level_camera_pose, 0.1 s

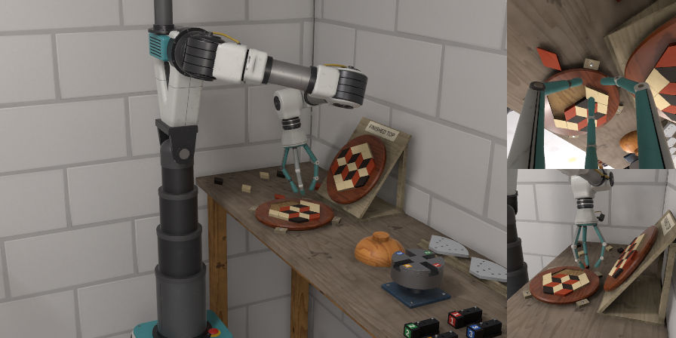R 161 737 2100, 18 97 -13, 78 -23 -58, 43, tips 0 -28 199, 24 14 200, -24 14 199. Base. Camera 1596, 0 30 95, 100 0 0
R540684775518597487578477442043t500500500i500500500m500500500 B500500500

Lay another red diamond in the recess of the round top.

R540684790513599491578484440043t500500501m501501500
